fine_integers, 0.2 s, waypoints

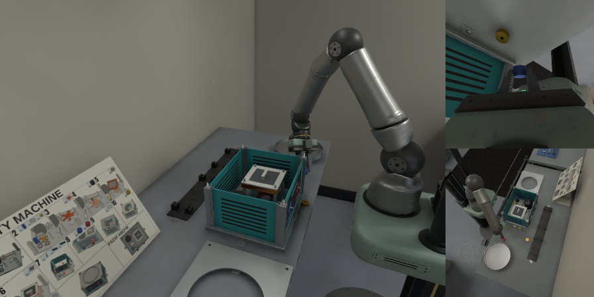R 338 -107 77, -26 52 -81, -73 -66 -18, 26. Base. Camera 174 906 671, 42 -79 -44, -90 -44 -5
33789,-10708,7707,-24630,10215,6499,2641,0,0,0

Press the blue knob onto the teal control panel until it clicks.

32994,-13387,10061,-24649,9148,2539,3,1,-3,0
